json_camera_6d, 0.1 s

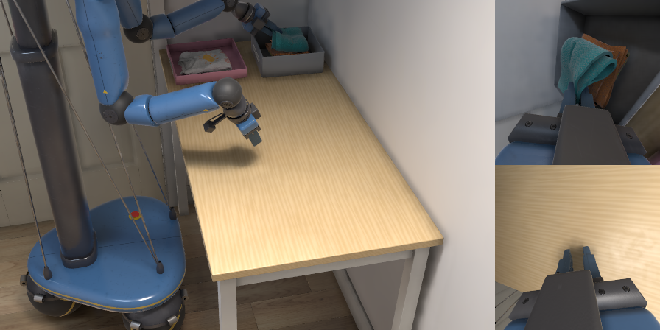R 16 -79 1803, 30 46 84, 48 68 -55, 23. L 105 -471 2297, 78 39 49, -59 72 37, 12. Base. Camera 1093, 0 -80 -60
{"right": {"position": [0.016, -0.079, 1.803], "rotation": [0.822, -0.569, 0.018, 0.485, 0.684, -0.546], "gripper": 0.023}, "left": {"position": [0.105, -0.471, 2.297], "rotation": [0.208, 0.580, -0.788, -0.590, 0.717, 0.372], "gripper": 0.012}, "base": [0.000, 0.000, 0.000]}

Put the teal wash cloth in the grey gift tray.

{"right": {"position": [0.016, -0.079, 1.803], "rotation": [0.822, -0.569, 0.018, 0.485, 0.684, -0.546], "gripper": 0.023}, "left": {"position": [0.103, -0.470, 2.297], "rotation": [0.207, 0.584, -0.785, -0.539, 0.738, 0.407], "gripper": 0.010}, "base": [0.000, 0.000, 0.000]}
